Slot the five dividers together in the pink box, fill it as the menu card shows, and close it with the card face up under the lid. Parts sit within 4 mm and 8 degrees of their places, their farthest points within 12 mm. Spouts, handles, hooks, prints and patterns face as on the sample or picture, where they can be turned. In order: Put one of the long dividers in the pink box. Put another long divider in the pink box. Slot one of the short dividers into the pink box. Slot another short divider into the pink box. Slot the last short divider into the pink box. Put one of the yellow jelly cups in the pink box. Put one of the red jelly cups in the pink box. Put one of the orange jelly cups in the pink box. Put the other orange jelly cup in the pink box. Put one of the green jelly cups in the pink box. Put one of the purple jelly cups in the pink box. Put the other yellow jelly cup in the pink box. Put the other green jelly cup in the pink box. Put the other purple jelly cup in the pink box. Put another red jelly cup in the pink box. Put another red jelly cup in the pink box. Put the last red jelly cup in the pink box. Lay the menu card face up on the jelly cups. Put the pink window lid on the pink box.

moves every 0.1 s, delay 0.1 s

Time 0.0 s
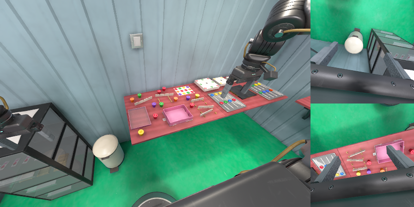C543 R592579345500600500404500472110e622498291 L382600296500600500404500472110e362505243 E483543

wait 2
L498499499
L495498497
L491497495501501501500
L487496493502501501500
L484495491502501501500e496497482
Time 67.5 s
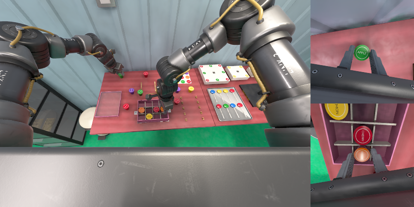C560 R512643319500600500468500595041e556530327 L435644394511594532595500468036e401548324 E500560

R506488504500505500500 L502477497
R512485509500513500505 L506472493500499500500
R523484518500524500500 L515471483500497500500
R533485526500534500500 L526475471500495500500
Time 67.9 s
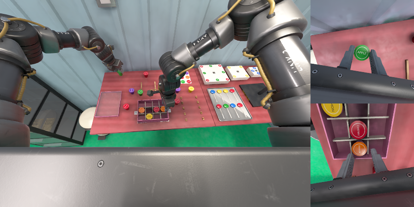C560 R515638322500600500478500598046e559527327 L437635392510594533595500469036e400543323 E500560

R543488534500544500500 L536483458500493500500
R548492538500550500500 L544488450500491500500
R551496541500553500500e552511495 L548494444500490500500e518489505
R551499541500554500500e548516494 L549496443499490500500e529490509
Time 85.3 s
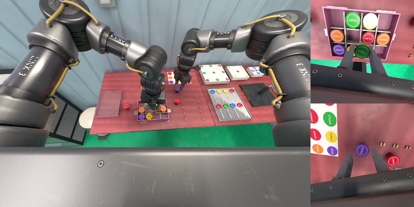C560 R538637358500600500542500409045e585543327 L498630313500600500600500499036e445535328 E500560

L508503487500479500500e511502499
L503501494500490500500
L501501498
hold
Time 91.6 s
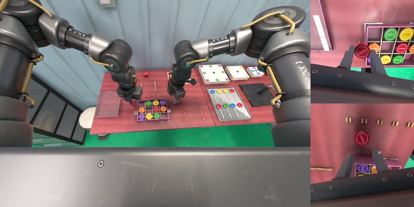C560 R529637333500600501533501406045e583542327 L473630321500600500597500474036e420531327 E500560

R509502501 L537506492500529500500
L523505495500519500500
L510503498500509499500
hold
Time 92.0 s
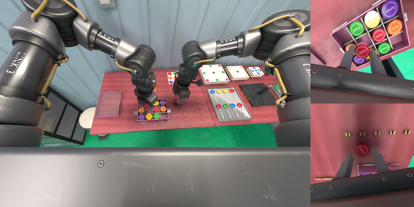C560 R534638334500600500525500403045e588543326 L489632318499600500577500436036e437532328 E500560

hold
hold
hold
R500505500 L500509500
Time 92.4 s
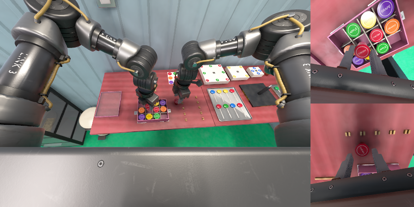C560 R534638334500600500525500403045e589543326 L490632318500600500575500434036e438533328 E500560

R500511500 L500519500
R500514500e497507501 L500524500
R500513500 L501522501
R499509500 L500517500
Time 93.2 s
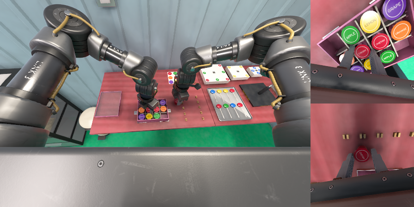C560 R535644334500600500525500403041e588546326 L490643318500600499575500434041e439541329 E500560

hold
R500499499500500500497
hold
hold
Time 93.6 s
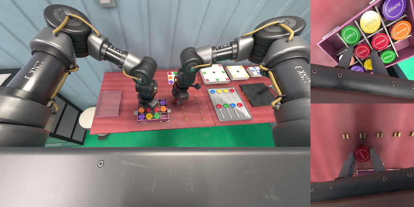C560 R534644334500600500525500403036e587546326 L490643318500600499575500434041e439542329 E500560

R500499500
R500494500 L500497500
R499487500 L500494501
R499478499500498500500 L499489507501501499500
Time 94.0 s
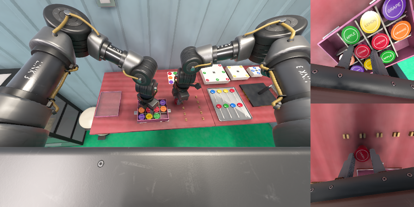C560 R534642334500600500525500403036e588546326 L490642318500600499575500434041e439541329 E500560

R499473498500494500500 L498485515501502498504
R496474495500486500500 L497484528502504497500e487483498
R493478492500476500500 L496485542503505496500
R490486488500465500500 L495489554504506494500
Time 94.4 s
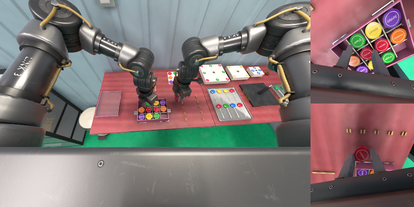C560 R533633333500600501537501407036e588539326 L489637326503600501573499431045e436537329 E500560

R488492485499456500500e487487501 L494492562505507493500
R485496483499450500500 L493496567505508493500
R485497483500448500500 L493497568506509493500
R486498483500448500500 L493500566506508493500
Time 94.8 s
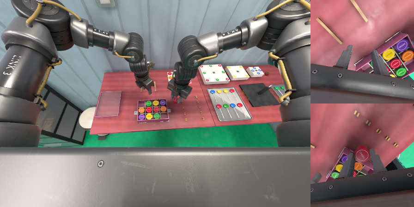C560 R528630327500600500584500445036e584534326 L487634350512599506565497424045e428535328 E500560

R486498483500448500500 L494501566506508493500
R485499482500447500500e481494502 L494503567507508493500
R485500482500447500500e479493501 L494505566507508493500
R486501483500448500500e480495501 L494506558506507494500
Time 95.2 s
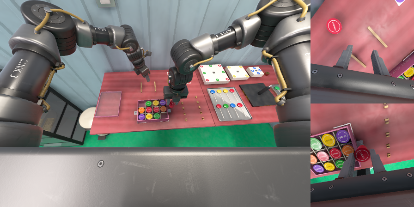C560 R523629320500600500599500514036e577532327 L485635376523597512556497417045e427540329 E500560

R486502482500448500500e480497501 L496506549506506495500
R486503483500448500500e479498501 L498505534
R486504482500449500500 L499504521503502498500
R487504484500454500500 L500502510
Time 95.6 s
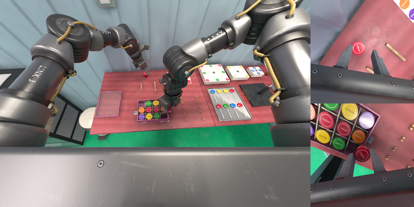C560 R517630313500600500566500575036e569530327 L483637394529594516550499413045e434547330 E500560

R489503487499461500500
R492502491499472500500
R496502494500482500500
R498501497500492500500
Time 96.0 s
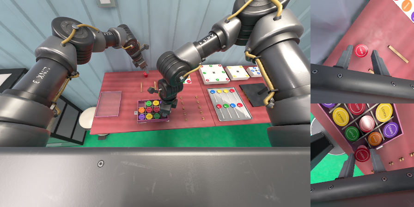C560 R513631309500600500524500597036e562531327 L483637396530594517549500413045e436548330 E500560

R500500499500497500500
hold
R500500500
hold
R500502500 L500503500500501500500
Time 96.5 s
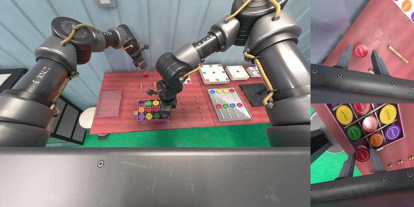C560 R513632308500600500519500598036e561531327 L483637396530594517549500413045e436548330 E500560

R500506500 L500509500500502500500
R500512500 L500513500
R500517500 L500513500
R500518500 L500512499
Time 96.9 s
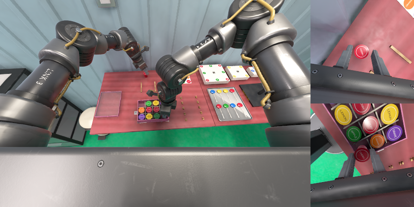C560 R513635308500600500519500598036e561533328 L483640396530594516548500412045e437551330 E500560

R500514500 L500509499
R500509499500500500505 L500505500500500500497
hold
hold
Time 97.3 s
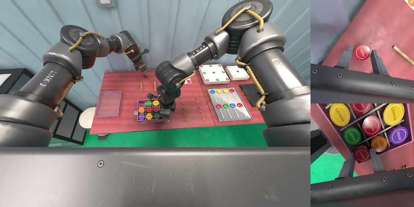C560 R513640308500600500519500598036e560538329 L483643396530594516548500412042e437553330 E500560

L500500499500500500497
hold
L500500500500500500497
hold
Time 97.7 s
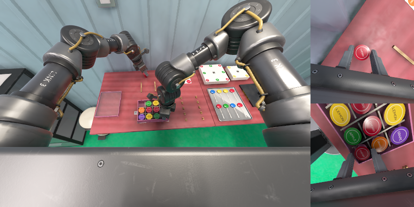C560 R513640308500600500519500598041e560539329 L483644395530594516548500412037e437554330 E500560

hold
hold
hold
R500498500 L500496500
R500494500 L500490500
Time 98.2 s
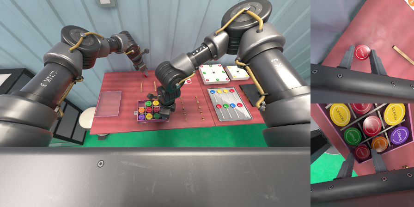C560 R513640308500600500519500598041e560539329 L483644396530594516548500412037e438554330 E500560

R501488502e501487498 L500482498500499500500
R502483504500502500500e506482498 L500474495500496500500
R506482512500507500540e514483498 L499471488500489500500
R511485524500513500540e522487498 L498473478500478500500
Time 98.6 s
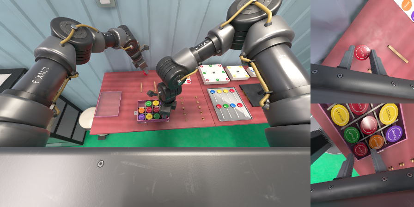C560 R513635309500600500521500598041e561534328 L483636394529594517551500414037e435549330 E500560

R518490540500521500540 L498480465500465500500e466476496
R524496552500528500540 L497487454500455501500e475482496
R529501560500532500530 L496492447500448500500e487487497
R530504561501533500500 L496495444500446500500
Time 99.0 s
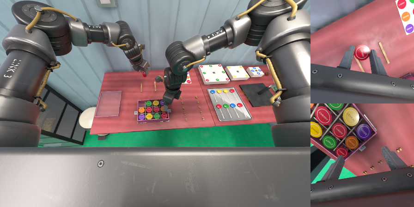C560 R521632326500600499550501587097e572531327 L482629380517594530586500449037e424539329 E500560

R529506560501532500500 L496498445499447500500
R528507560501533500500 L495500444499448500500
R527509560500532500500 L495503444499448500500e540492501
R527511559501531500500 L496504445499449501500e551477497
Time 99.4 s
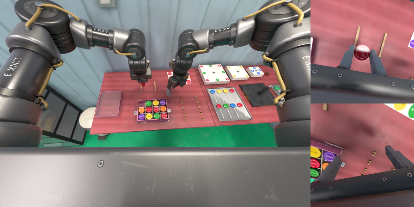C560 R532634350500600499582501557106e581535327 L480628359495594534598499517037e427538329 E500560

R527513558501531499500 L496505444499448501500e557468492
R525513554501529499500 L496506445499451501500e553470489
R522513548501526500500 L496508449498455501500e542482490
R515510536501519500500 L496507462498466501500e528490493
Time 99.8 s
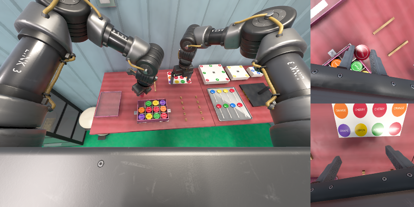C560 R543639372500600499598500519106e578542328 L478629338475594524567498575037e446528327 E500560

R509508523501512499500 L497505475498478501500e518494495
R503504511501506499500 L499502487499489501500e510495497
Le504498499
L500501498
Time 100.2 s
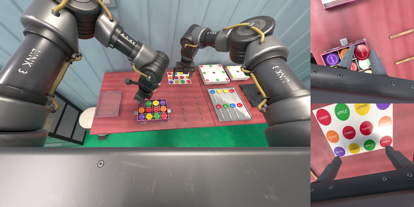C560 R547642380500600500600500504106e573548329 L478631329469594515544500590037e455525324 E500560

R499500500
hold
hold
hold
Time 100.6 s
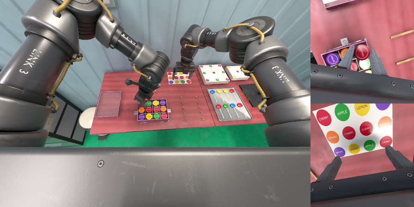C560 R546642380500600500600500504106e573548329 L477631329469594515544500590037e455525324 E500560

L501503500
L501507501
L501514501
L500518500
L500517499
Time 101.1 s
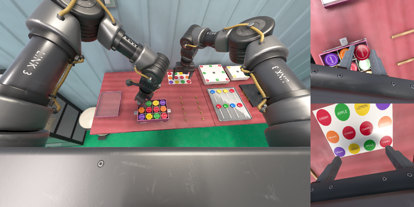C560 R546642380500600500600500504106e572548329 L478634329469594515544500590037e456527325 E500560

L500512500500500500505
L500506500
hold
hold
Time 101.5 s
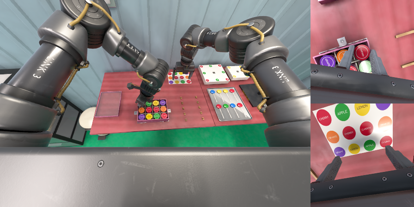C560 R546642380500600500600500504106e572548329 L478639329469594515544500590042e457532325 E500560

R500499500
R500495500 L500496500
R500490500 L500491500
R500486499 L499486500
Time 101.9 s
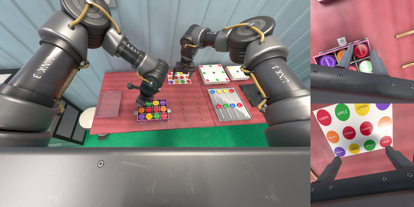C560 R546641380500600500600500504106e573547329 L478639329469594515544500590042e456532325 E500560

R500486499 L499483499500500500540
R500495500 L500484499500500499540
R499507500 L500487499500500499540
R499514500 L499493500500500500540
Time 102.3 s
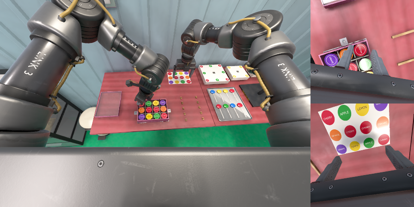C560 R546637380500600501600500504106e574544329 L478633329469594515544500590043e455527325 E500560

R500513500 L500497501500500500540
R500508500 L500500500500500500528
L500500500
R500500500500499500500
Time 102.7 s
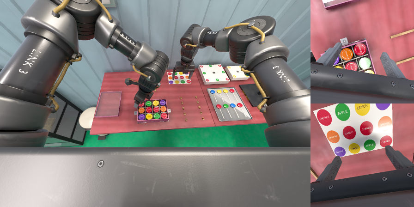C560 R546642380500600500600500504106e573548329 L478631329470594515544500590100e454526324 E500560

R500500500
hold
hold
R500506500
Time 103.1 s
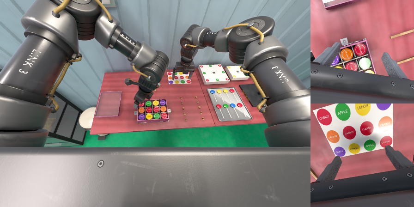C560 R546642380500600500600500505106e572548329 L477631329470594515544500590100e454526325 E500560

R500513499
R500518499
R500518500
R500515500
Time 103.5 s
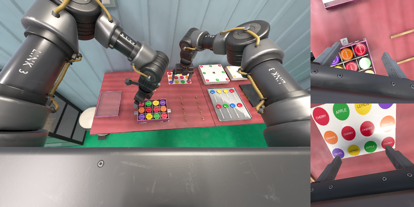C560 R546646380500600500600500505106e572551329 L477631329470594515544500590100e454526325 E500560

R500510500
R500506500
R500504499
R499502498
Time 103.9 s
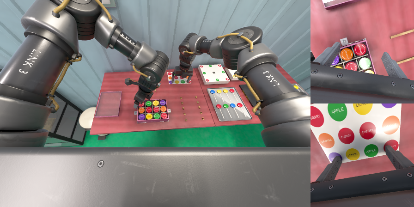C560 R546651380500600500600500505105e570554329 L477631329470594515544500590100e454526325 E500560

R497502496
R495502493
R493502489
R492502486
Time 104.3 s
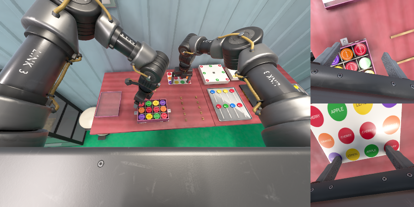C560 R545651379500600500600500505105e571554329 L477631329470594515544500590100e454526325 E500560

R490502484
R489502483
R489502483
R491502484
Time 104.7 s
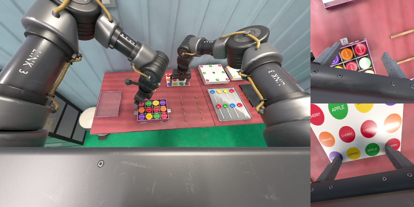C560 R542651373500600500600500505105e574553329 L477631329470594515544500590100e454526325 E500560

R492502486
R494502490
R496502493
R498501496 L500500500
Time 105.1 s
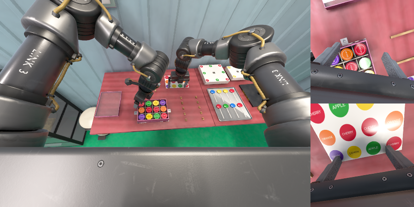C560 R539651368500600501600500505105e576553329 L477631329470594515544500590100e454526325 E500560

R499499498
R500494500
R500487500 L501500500
R500482500 L504498504499503497500e497495499
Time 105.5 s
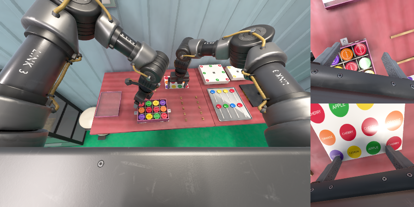C560 R538650367500600500600500505106e576552328 L477631329470594515544500590100e454526324 E500560

R500481500500501501500 L509497510498507493500
R501477501500501503500 L518495521496513486500
R503471503499500507497 L528494531495520479500
R507469508499500516500e538483491 L538492541496527472500
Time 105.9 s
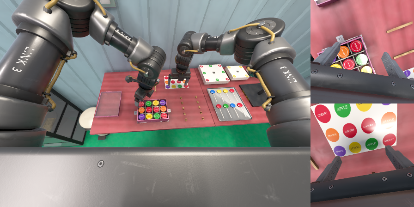C560 R538642367498600500600502504106e579547328 L481630333480597515552498585100e449524325 E500560

R512472512498500527500 L545492548498532467500e444516506
R519477517497500540497 L549492552502534464500e449527506
R524480521497500548500 L550492554507534463500e456535505
R527487522498500550500 L549496555512533461500e469550505
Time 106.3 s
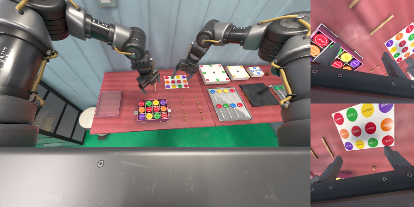C560 R542631372467594498594533504100e598544323 L498627350525596510576474560100e430529327 E500560

R524489520499500545500 L547497554515530461500
R518493514499500533500 L539498548517524465500
R511496509500500521500 L532499540516519470500
R505498504500500510500 L522500527513513478500
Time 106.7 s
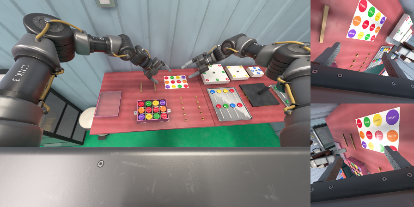C560 R551626379420560496560580502100e610559317 L515626370570571505569431521100e422548329 E500560

L515501516509507486500
L508500507505503492500
R500500499
hold
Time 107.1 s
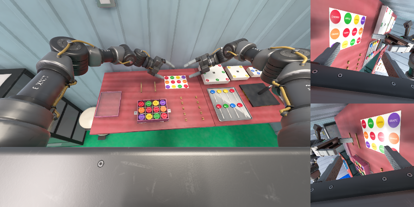C560 R553626380415553496553585502100e609562317 L522626378584554503554416503100e426561329 E500560

hold
hold
R501500502 L502501502
R502501504500500501500 L504502504
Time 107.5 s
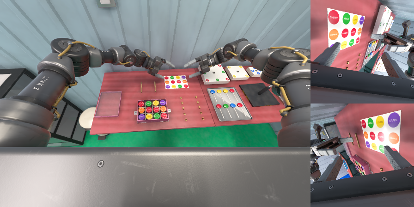C560 R553626380415553496553585502100e609562317 L522626379585553504553415502100e426561329 E500560

R502509504 L505509504500499500500
R501518503 L505517502
R499522501 L503522501
R497522501 L503522500
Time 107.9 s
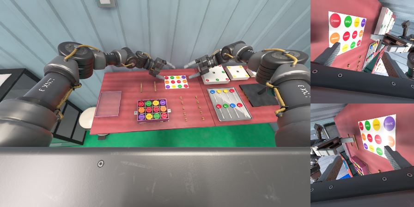C560 R554630381415552496552585502100e606565318 L524630380585553504553415503100e429564328 E500560

R498519500 L502518500
R498514500 L502514500
R499508499 L501508500
R500505500 L500505499
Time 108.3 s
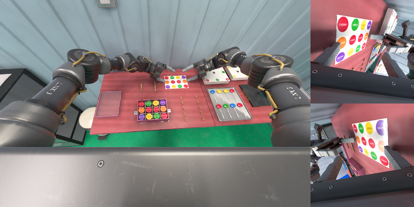C560 R553637381415552496552585502100e602570319 L525637380585553504553415503100e432570328 E500560

R500502500 L500503500
R498502500 L501503500
R496502499 L503502500
R495502500 L505502500
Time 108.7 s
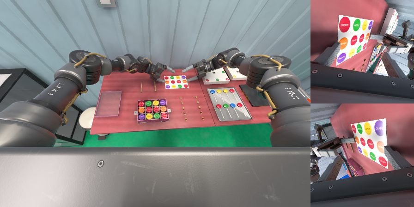C560 R553638382415553496553585502099e602571319 L525638380585553504553415503099e433571328 E500560

R495502500 L506502500
R495501500
L504501500
R497500500 L503500500
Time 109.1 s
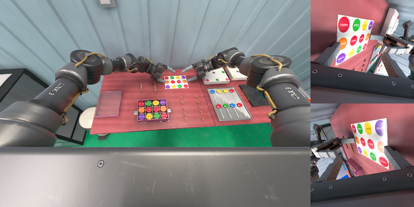C560 R552638382416553496553584502100e602570320 L526638380584554504554416503100e434571328 E500560

R498498500 L503498500
R498496500 L502496500
R498491500 L502491500
R498487499 L502487499500500499500
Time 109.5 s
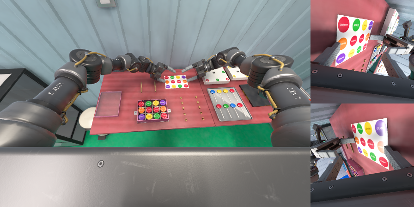C560 R552637381416553496553584502100e602570319 L526637380584554504554416503100e434570327 E500560

R497483499 L501483499
R497482498 L501482498
R495481496 L499481496
R493481492 L497481491
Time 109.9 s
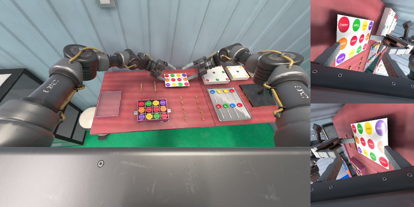C560 R551632381416553496553585502100e605566318 L526632380584554504554416503100e431566328 E500560

R488483487 L492481486
R486485482 L490484482e476484500
R482488477 L486488477
R480491473 L484492474
